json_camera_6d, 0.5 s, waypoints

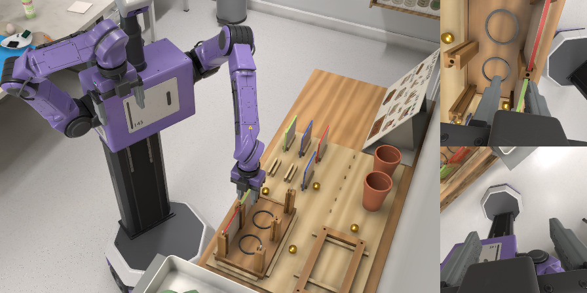R -246 -90 1284, 2 70 72, -81 43 -40, 94. L 85 157 1600, 2 70 71, -89 -31 33, 34. Base. Camera 1454, -1 -70 -72
{"right": {"position": [-0.246, -0.090, 1.284], "rotation": [0.584, 0.575, -0.573, -0.811, 0.428, -0.397], "gripper": 0.094}, "left": {"position": [0.085, 0.157, 1.600], "rotation": [-0.447, 0.645, -0.619, -0.894, -0.308, 0.325], "gripper": 0.034}, "base": [0.000, 0.000, 0.000]}

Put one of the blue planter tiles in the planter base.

{"right": {"position": [-0.245, -0.090, 1.284], "rotation": [0.584, 0.575, -0.573, -0.811, 0.428, -0.398], "gripper": 0.094}, "left": {"position": [0.248, 0.049, 1.711], "rotation": [-0.447, 0.645, -0.620, -0.894, -0.309, 0.323], "gripper": 0.034}, "base": [0.000, 0.000, 0.000]}
